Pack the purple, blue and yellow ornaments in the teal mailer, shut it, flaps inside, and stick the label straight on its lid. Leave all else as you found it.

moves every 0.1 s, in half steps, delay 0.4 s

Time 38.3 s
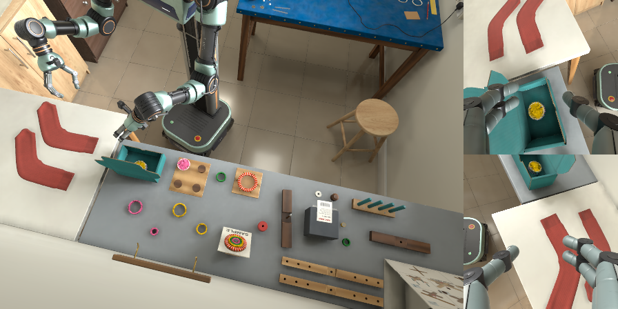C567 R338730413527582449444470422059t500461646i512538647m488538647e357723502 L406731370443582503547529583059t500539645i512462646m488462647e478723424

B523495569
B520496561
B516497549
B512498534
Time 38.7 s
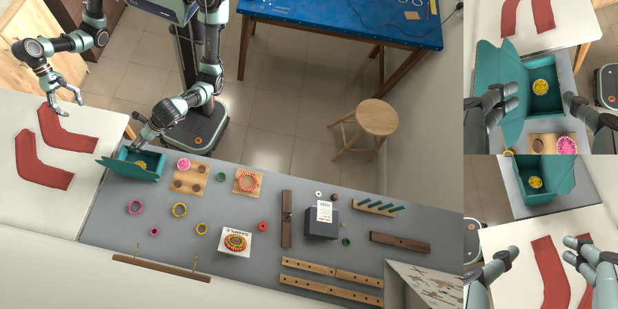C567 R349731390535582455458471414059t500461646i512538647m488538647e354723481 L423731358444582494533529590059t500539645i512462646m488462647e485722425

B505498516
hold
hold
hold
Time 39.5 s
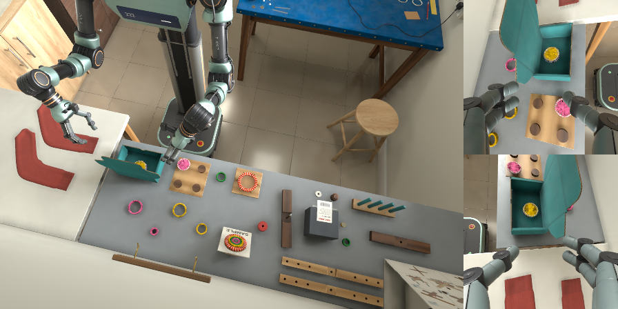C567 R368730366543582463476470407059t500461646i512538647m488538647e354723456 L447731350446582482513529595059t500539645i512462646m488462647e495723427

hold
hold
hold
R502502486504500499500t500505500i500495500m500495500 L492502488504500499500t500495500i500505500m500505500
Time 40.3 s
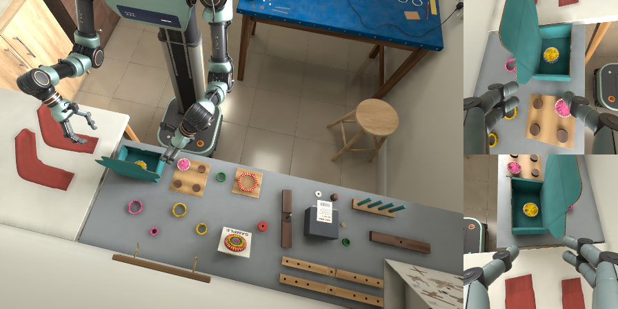C567 R368730366543582463476470407059t500461646i512538647m488538647e354723455 L447731350446582482513529595059t500539645i512462646m488462647e494723427

R511516449517504495500t500505500i500495500m500495500 L471516458517498497500t500495500i500505500m500505500
R514526454515504497500t500505500i500495500m500495500 L468524464515498497500t500495500i500505500m500505500
R517534460511502498500t500505500i500495500m500495500 L466530472511498498500t500495500i500505500m500505500
R519534475t500505500i500495500m500495500 L473532483506498499500t500495500i500505500m500505500
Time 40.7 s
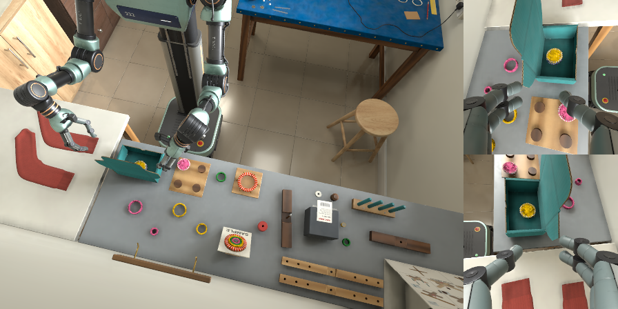C567 R369733357545584470474480405048t500467646i512532647m488532647e357718445 L443733342447584490513520597048t500533646i512468646m488468647e488718419

R519530485502502500500t500505500i500495500m500495500 L477530494t500495500i500504500m500505500
R515526495t500505500i500495500m500495500 L484526501t500495500i500504500m500505500
R515522497500500500500t500505500i500495500m500495500 L485522503500500500500t500495500i500504500m500505500
R513518498t500505500i500495500m500495500 L489518502t500495500i500504500m500505500
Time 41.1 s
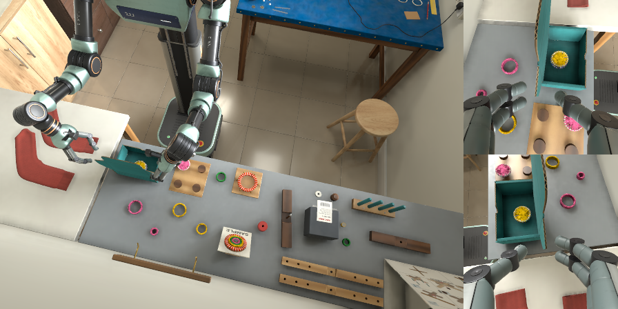C567 R372739347547586479472492404036t500473646i512527647m488527647e360712435 L436739334449586499512508599036t500527645i512473646m488474647e481711410

R507512497t500505500i500495500m500495500 L492512501t500495500i500504500m500505500
Rt500505500i500495500m500495500 L496506501t500495500i500504500m500505500
R502500502t500505500i500495500m500495500 Lt500495500i500504500m500505500
Rt500505500i500495500m500495500 Lt500495500i500504500m500505500
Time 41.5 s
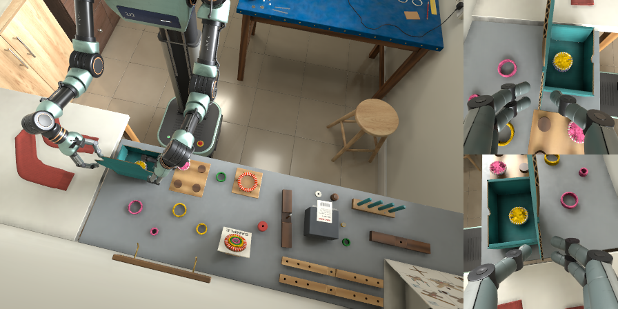C567 R375745345547586480471493404024t500479646i512521647m488521647e363711433 L432745333449586501512506599025t500521645i512478646m488479647e478710409

Rt500505500i500495500m500495500 Lt500495500i500504500m500505500
Rt500505500i500495500m500495500 Lt500495500i500504500m500505500
Rt500505500i500495500m500495500 Lt500495500i500504500m500505500
Rt500505500i500495500m500495500 Lt500495500i500504500m500505500
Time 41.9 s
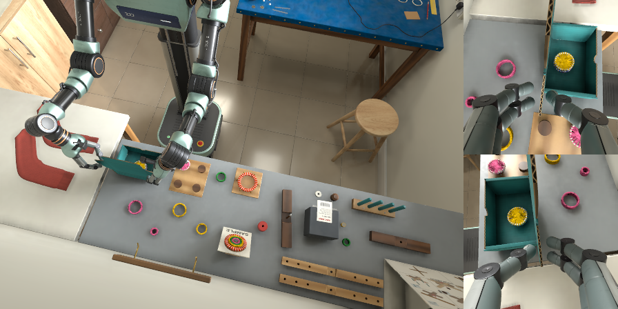C567 R376747344547586480471493404012t500486646i512515647m488515647e364711433 L431747332449586501512506599014t500515645i512483646m488485647e477710409

Rt500501500i500497500m500499500 Lt500500499i500505500m500501500
Rt500504498i500497498m500497498 Lt500501499i500505500
Rt500507496i500495497m500494497 Li500505500
R502498502498500500500t500510495i500494497m500493497 L501498504498500500500t500499500i500500499m500502499
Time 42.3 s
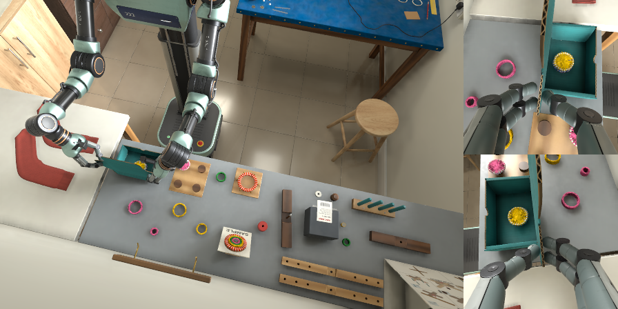C567 R376747344547586480471493404001t500491646i512509647m488510647e364711433 L431747333449586500512506599003t500509646i512488646m488490647e477710410

R502498511486496501500 L502498511485504503500t500495498i500501499m500505498
R502500521473492503500i500493497m500492497 L504500521472508507500t500492497i500503498m500507497
R507506538456492506500 L509506538457508513500t500491496i500506498m500507497
R509510550444496506500m500493497 L514512549446506519500
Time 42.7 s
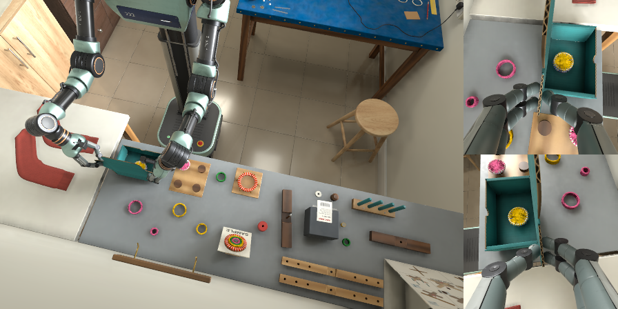C567 R376747344547586480471493404000t500492646i512508647m488509647e364711433 L431747332449586500512506599001t500510645i512492647m488491647e477710410

R512522559432494506500 L514522557435506521500
R513534561423492509500 L513534561427508523500i500507497
R510540555427492509500 L512540555429508522500
R509542540435494509500 L509542540438508519500
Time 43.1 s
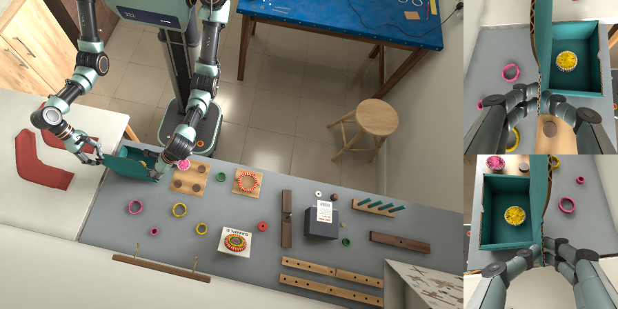C567 R377748347546582466476475406000t500493645i512509647m488508646e365719444 L432748336445582487515525596000t500508645i512492646m488493646e480718420

R505538527444494508500 L505540527447506515500
R506540525448494509500 L506542523449506513500
R505538519454496508500 L505538519455506512500
R503538515460496507500 L503538515460504509500
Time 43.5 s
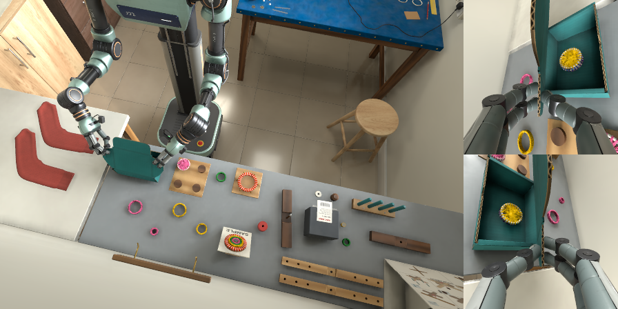C567 R379753359545558432483431430000t500493645i512509647m488508646e368730476 L434752347432557455512570571000t500508645i512492646m488493646e490730450

R502538513462496507500 L502538513462504509500
R500538510464496508500t500506498 L503538509464504508500t500494498m500509497
R499534506468496507500 L503534505468504507500
L502520500
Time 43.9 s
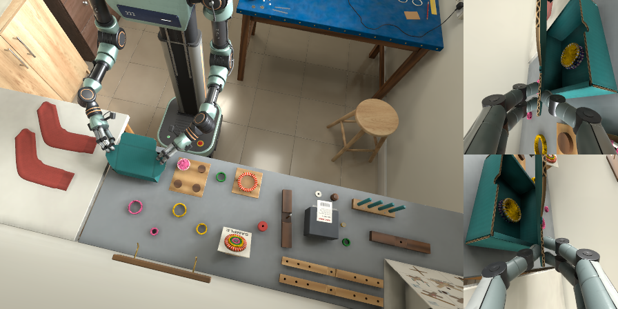C567 R380759363545531416490409461000t500494645i512509647m488509646e369731489 L435759352425531442506591540000t500507644i512492646m488492646e494731463

R496502497508502499500 L501500496508498499500
R497486493525504494500 L499484492525496494500
R497478491534504492500m500486495 L498476489534496492500i500504498m500513495
R496472489538504491500m500485494 L498472487540496493500m500514494
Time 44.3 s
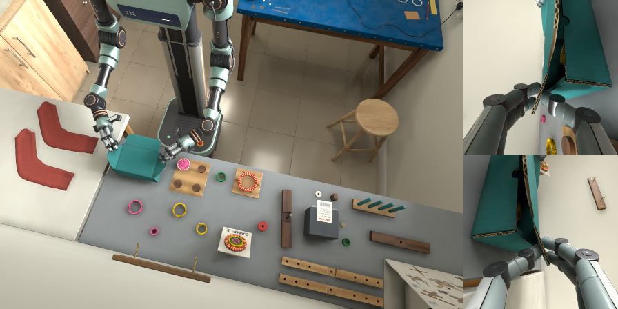C567 R381765365547511412496401486000t500495645i512508647m488513648e369731489 L436765354422511438502599515000t500507645i512493646m488488648e494731463

R496470487540504491500 L496470487540496493500
R497468483545506490500 L495468485544494492500
R496468479549508486500m500490496 L495468481550492491500i500505498m500510496
R496466475553510485500 L494466477554490491500
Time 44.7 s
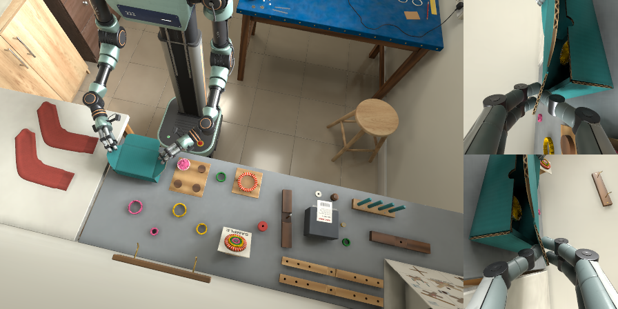C567 R381762365546520413493404474000t500494645i512508647m488512648e369731490 L435762353424521439505596527000t500507645i512493646m488489648e494731464

R497466473558514482500 L494466475560486493500
R496470475566524471500 L494470475571476499500
R498476477574536462500 L492476478582464505500
R503482484573548456500 L490482488584452509500
